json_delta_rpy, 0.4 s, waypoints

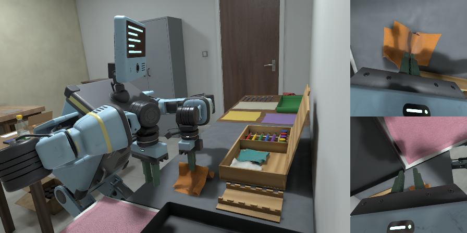R 438 -252 135, 0 0 -100, -97 25 0, 24. L 465 -16 68, 1 0 -100, 2 100 0, 2. Base. Camera 821 -790 495, -45 86 -25, 89 45 -9

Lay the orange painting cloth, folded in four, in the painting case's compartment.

{"right": {"position": {"x": 0.0, "y": 0.0, "z": -0.1}}, "left": {"position": {"x": 12.3, "y": 11.2, "z": 159.8}, "rotation": {"roll": 0.0, "pitch": 0.0, "yaw": 0.5}, "grip": 0.00}, "base": {"forward": 0.0, "left": 0.1, "turn_left": 0.0}}
